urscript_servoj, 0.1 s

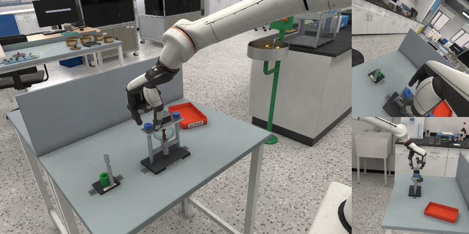R joints -12 11 101 -19 37 6, 682 131 175, 0 0 -100, 100 6 0, 28, tips 21 32 177, 21 101 178, 9 62 105, -14 57 94, -30 55 84. Torso joints 474. Base. Camera 136 623 574, 58 -67 -47, -77 -63 -5
servoj([-0.2042, 0.1879, 1.7663, -0.3304, 0.6420, 0.0969])
rq_move(203)
set_thumb([0.021, 0.032, 0.177])
set_index([0.021, 0.101, 0.178])
set_middle([0.009, 0.062, 0.105])
set_ring([-0.014, 0.057, 0.094])
set_little([-0.030, 0.055, 0.084])
set_torso([0.474])
set_base([0.000, 0.000, 0.0000])

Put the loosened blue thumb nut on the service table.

servoj([-0.2036, 0.1908, 1.7658, -0.3305, 0.6386, 0.0978])
rq_move(214)
set_thumb([0.021, 0.036, 0.177])
set_index([0.021, 0.095, 0.178])
set_middle([0.009, 0.062, 0.104])
set_ring([-0.014, 0.058, 0.093])
set_base([0.000, 0.000, -0.0001])
